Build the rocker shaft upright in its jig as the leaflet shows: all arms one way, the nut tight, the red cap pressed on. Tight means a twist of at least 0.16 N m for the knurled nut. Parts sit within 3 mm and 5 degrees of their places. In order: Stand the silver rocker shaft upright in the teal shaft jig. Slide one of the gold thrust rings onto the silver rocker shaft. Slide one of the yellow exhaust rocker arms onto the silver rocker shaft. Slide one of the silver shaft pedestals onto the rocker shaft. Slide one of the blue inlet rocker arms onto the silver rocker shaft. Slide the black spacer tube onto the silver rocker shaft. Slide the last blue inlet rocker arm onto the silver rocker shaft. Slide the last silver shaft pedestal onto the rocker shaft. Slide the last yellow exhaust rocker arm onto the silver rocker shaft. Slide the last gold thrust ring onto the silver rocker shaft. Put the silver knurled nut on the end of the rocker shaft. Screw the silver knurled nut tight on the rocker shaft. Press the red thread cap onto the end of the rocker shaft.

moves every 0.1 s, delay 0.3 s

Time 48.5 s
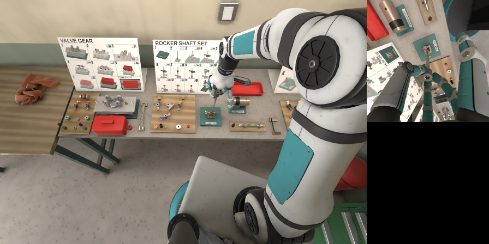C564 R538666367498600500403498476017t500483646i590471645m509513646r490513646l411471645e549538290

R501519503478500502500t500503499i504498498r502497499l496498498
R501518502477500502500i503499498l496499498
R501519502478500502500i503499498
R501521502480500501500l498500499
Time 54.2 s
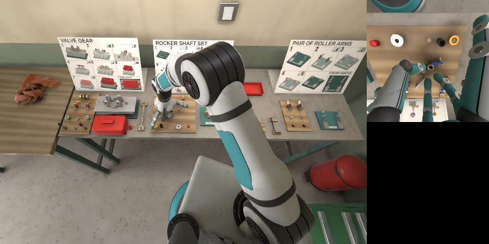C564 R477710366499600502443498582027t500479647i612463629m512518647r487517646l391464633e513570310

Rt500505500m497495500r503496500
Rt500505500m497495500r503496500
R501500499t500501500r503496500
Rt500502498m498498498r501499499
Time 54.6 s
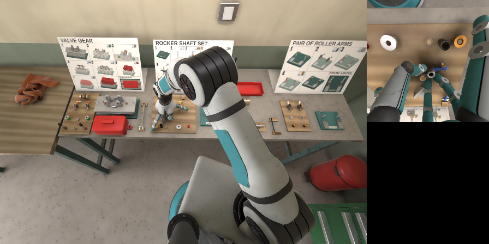C564 R476715366498600502443497582019t500483647i612463629m510514647r490515646l391464632e512572311

Rt500506496i499500501m497495496r502496497l498499498
R500497498t500511494i497501503m495493494r503494495l502500501
R500486499t500512494i494502505m495491495r504493496l505501504
R501473499i494502505m496492495l506502505
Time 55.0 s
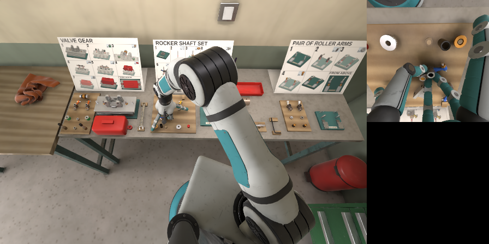C564 R477715366498600502443497582015t500484647i612463629m508512647r492513647l391465632e512572311

R504459499500503500500i494502505m497491495r502494497l504502503
R508450499499506500500i494502505l502501502
R512446499499508501500i494502504m498491495l502501501
R515446499499510501500i494502504r501493497
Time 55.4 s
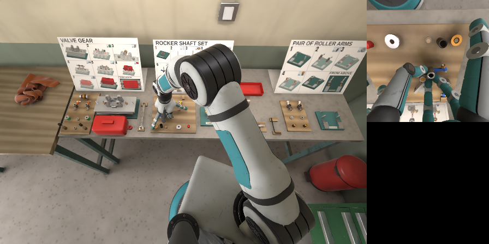C564 R477707366498600502444497583012t500486646i607465634m507512646r493512645l397466638e515565307

R519448500498511500500i494502504m498491496
R523450500498511500500i494502504l504501502
R528452499499510501500i494502504m498490496l505502503
R533455499499509501500i493502504r500494497l506502503
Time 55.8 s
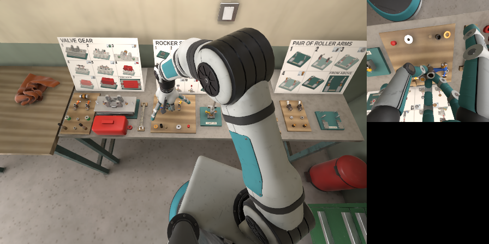C564 R482684366497600501456497590012t500486646i600467639m507512646r493512645l401468640e524551299

R538460500498509501500i493502504m499490495l505502503
R542466500498509501500
R548475500499508501500l504501502
R553485499499508501500
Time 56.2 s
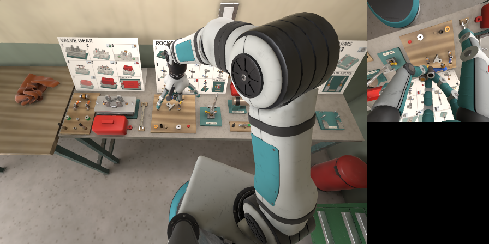C564 R495663367495600500470499595012t500485646i593469643m507512646r493511645l406469643e535541290

R554494500499507501500
R554499500500506500500
R551501500500506500500m500490496r499494498l501500500
R546501499500505500500
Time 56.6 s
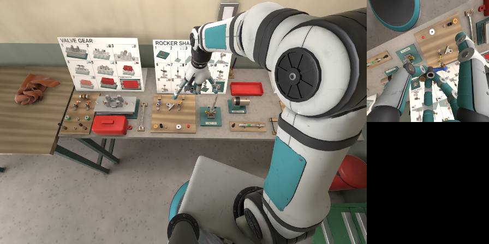C564 R514655367493600499481500598012t500485646i589471645m507511646r493511645l409471645e543536285

R532506499500503500500
R518509499500502500500
R507507499
hold
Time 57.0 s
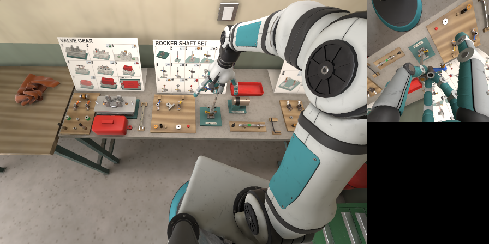C564 R538656367492600499490500600012t500485646i589471645m508511646r493511645l411471645e551535284

Rt500512493m500489495r498493498
hold
hold
R500504500500499498500t500510494m501491496r497496499
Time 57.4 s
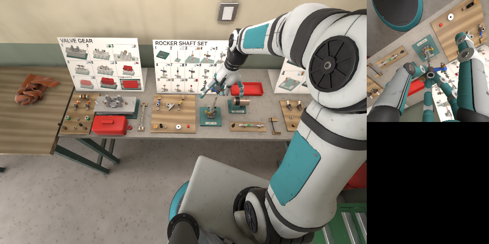C564 R540658368492600499491500600012t500485646i589471645m508511646r493511645l411471645e551536285

R499509501500498496500t500508495m502492497r496497500
R499513501t500507496m501494498
R501515499i501500499r496498500l499500500
R501520498t500506497i502500499m501495498l498499499
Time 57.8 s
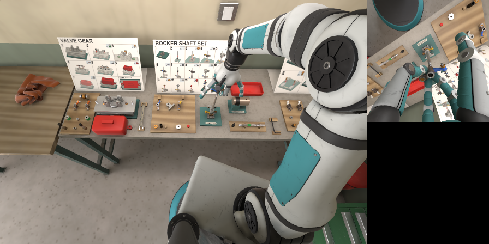C564 R540660368494600499490500600012t500485646i589471645m508511646r492511645l411471645e550537287

R501524498500499501500i504499498l496499498
R501525499502499506500i505499498m501495498r497498500l496499498
R502525498503500513500i505498497l495499498
R504523497504500518500i504499497m500496498r498498500l496499498
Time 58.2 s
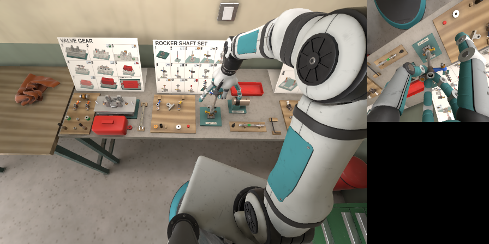C564 R540667368495600499489501599014t500485646i590471645m508512647r492512646l410471645e550539291

R505521498505500521500i503499498r498499500l497499498
R504522498505501520500t500505497i503499498l497499498
R503524499504501517500i503499499
R502526499502500510500t500505498i502499499m499495498r500498500
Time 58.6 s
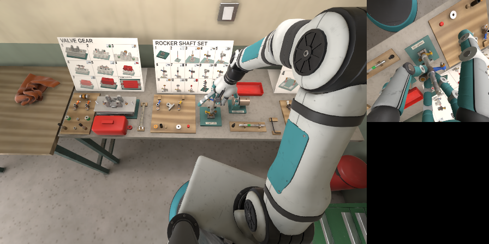C564 R540678368478598502489495599015t500485646i595469642m509512647r491512646l405469642e554542297

R501525499
R500520499t500504498r500498499l499499499
R500514498501500500500t500503498m499496498r500498499
R501506498t500501499m500499499r500499499l499500500
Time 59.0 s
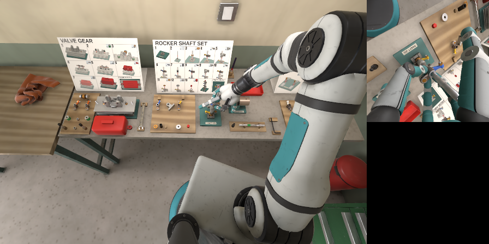C564 R541691368456589507492488599016t500485646i598468640m510513647r490513647l402468641e561551307

Rt500499500m500501500r500501500l500501501
Rm501501500r499501500l501501501
Rt500499500r499501500
Rm501501500r499501500
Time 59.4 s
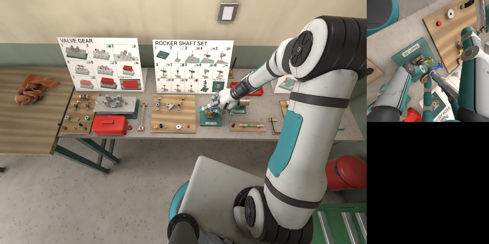C564 R541696368456589507492488599017t500485646i598468640m510513647r490513646l401468640e562554309

Rt500497500m502503500r498503500
R500499499t500496499m503503500r497503500
Rm502503500
Rt500498500i506498496r499501500l493497495
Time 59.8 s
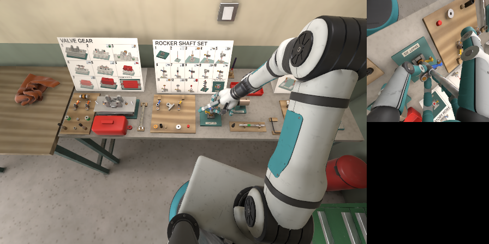C564 R541696368456589507492488599020t500483646i598468640m511514647r489515647l402469641e562553309

Ri510497493l489496492
R501497499t500497501i511496491m501502500r499502500l488496491
R501485499i509497493l491497493
R501471498i506498495l495498495
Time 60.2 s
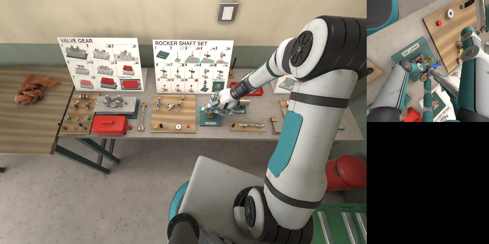C564 R541696368456589507492488599027t500479646i601467639m513517647r487517647l399467639e562554309

R500460498499500496500r500501500l497499497
R499454499498500492500
R498453499497500485500l496499496
R498454499496500479500t500501500m499498499r501499500l497499497
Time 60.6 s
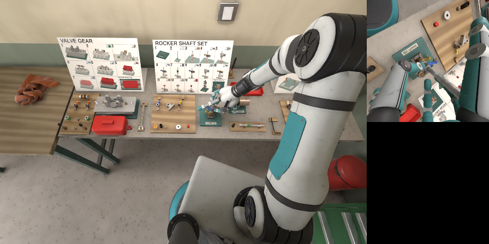C564 R541687368457590507492488599031t500476647i612463630m514519647r486519646l389464631e560547302

R496453499496499476500r501500500
R491455498496499477500t500504498i499501501m497496498r502497499l499500499
R474470494497497484500t500501500i500500499m499499500r500499500l497499497
R456488489499494493500i501500499l497499497
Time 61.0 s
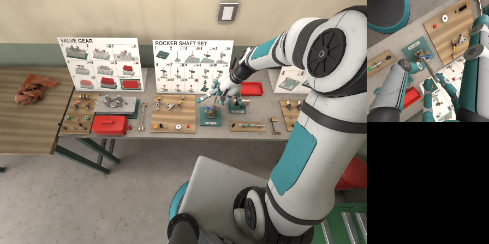C564 R540667368480598503489495599030t500477647i612463630m513519647r486519647l390464632e552537288

R446497485500492498500t500502499i498501501m499499499r501498499l498499498
R444499484500492500500t500500501i501500499m500500501r501500500l497499497
R444501484499492501500t500501500m500499500
R444505484499492501500t500502499i499500502m499498499r501498499l499500499
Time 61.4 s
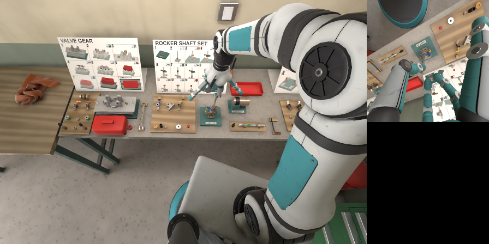C564 R527657365500600500482500598027t500478646i612464629m512517646r487517646l390464632e544535283

R446513485500490501500t500501500i501499499m500499500r500500501l497499497
R450521486500489501500t500501500m499499500r500499500
R455530487500488501500t500502499i497501503m499498499r501499499l499500499
R458537489500487501500t500500501i501500499m500501500r500499500l496499496
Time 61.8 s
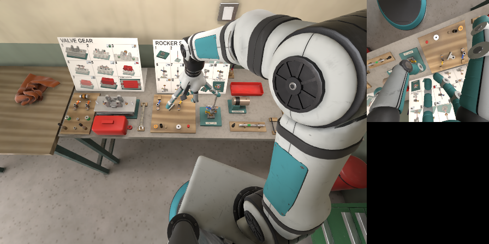C564 R505658359500600500472501596025t500480646i612464630m512516646r488517646l390464632e538536283

R462542489500486501500
R467545490500485501500l496499496
R473547492500483501500
R479548494501483501500l496499496
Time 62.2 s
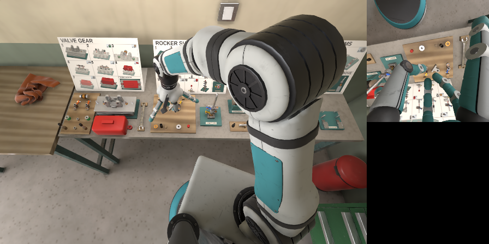C564 R482673353501600499452501588022t500481646i611464631m511515646r488516646l391465633e523545290

R487541495501488501500l496498496
R494530497500493501500
R499516498
hold
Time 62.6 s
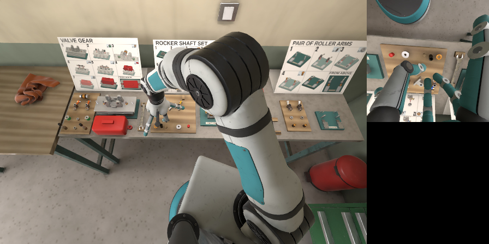C564 R470694350501600500432501574024t500480647i613463629m512516646r488516646l390465632e512556298

R501499499
hold
hold
hold
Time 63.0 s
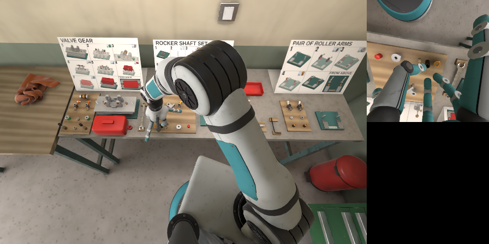C564 R469701349500600500430500571024t500480647i613463629m512516646r488516646l388464630e511559299

hold
hold
R501499500
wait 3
R501510499
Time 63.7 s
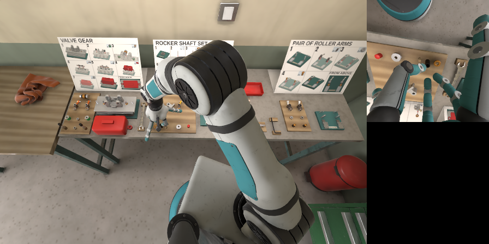C564 R469700350500600500430500571024t500480647i613463629m512516646r488516646l388463630e511559299

R501521500
R501524501
R501521500t500503499m500499500r501499500l499500499
R501512499t500506499m498497500r503497500
R500503499
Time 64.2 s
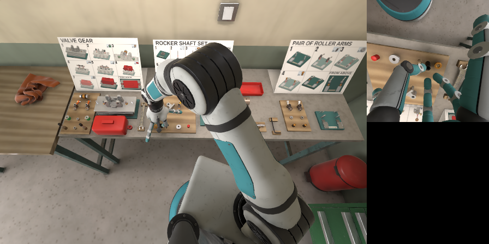C564 R469707350500600499430501571024t500480647i613463629m512516646r488516646l388463630e509564302

R500500499t500504500m498497500r503496500
Rm498497500
R501500499t500502499i499500501m499498499r502498499
Rt500505497i497501503m497496498r503496497l501500500
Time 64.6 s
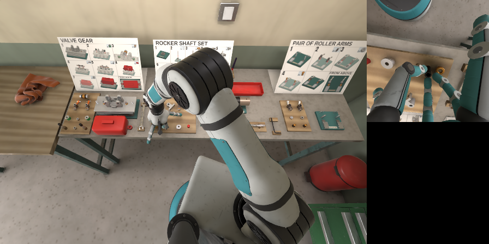C564 R469712350500600499430500571018t500485646i613463629m510514646r490514647l389464631e508566304

Rt500508495i494502505m496495496r504495496l504501503
R501497499t500507496i494502505l506502505
R501485499i494502505m496495497l505502504
R501471499i494502505l503501502
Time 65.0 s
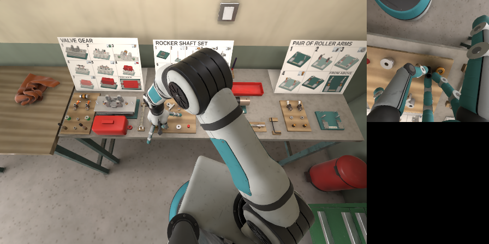C564 R469712350500600500430500571012t500487646i610464631m509512646r492511646l393465634e508567304

R505458500500504500500i494502504l502501501
R510449501500508500500i494502504
R515445502500512500500i494502504
R519446503500514500500i493502504l497499498
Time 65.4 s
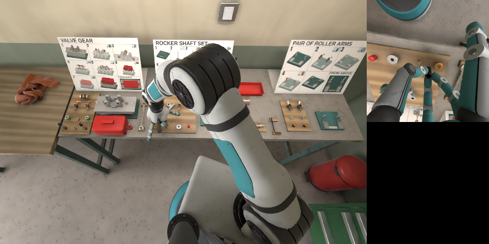C564 R470703350500600500430500572012t500488645i604466636m509512646r492511646l401468640e510562301

R524448505500513500500
R529450506500512500500i493502504
R532453507499512499500
R534455508499511499500i495502503
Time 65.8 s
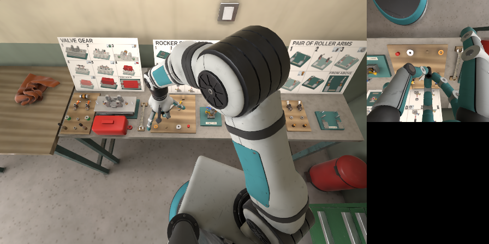C564 R478677352499600500447499585012t500488645i595469642m509512646r492511646l404469642e523545291

R539460509500510499500
R545467509500510500500
R550478511500509500500
R553488512500508499500
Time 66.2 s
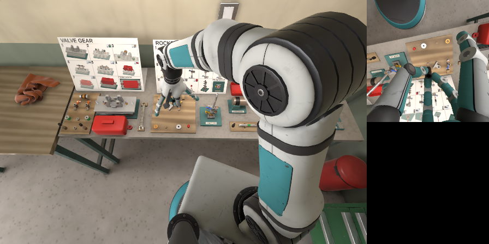C564 R494657356499600500462500592012t500488645i590471645m509512646r492511646l403469642e535537282

R555496512500508499500
R555500512500507499500
R553501512500507499500
R548502510500506499500
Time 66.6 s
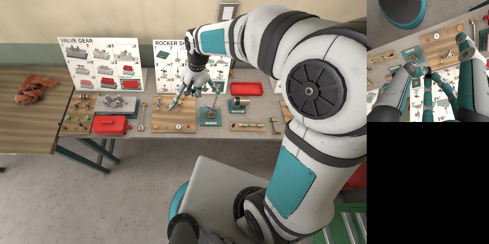C564 R516651362499600500475500597012t500488645i590471645m509512646r492511646l403468642e543534280

R533506507500504500500
R518509503500503500500
R507506501
R502502499501500499500
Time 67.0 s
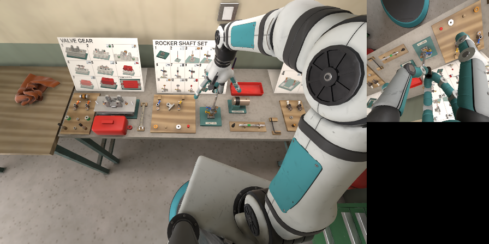C564 R536653367499600499483500599012t500488645i590471645m509512646r492511646l403468642e549534282

hold
Rm496494496
hold
hold
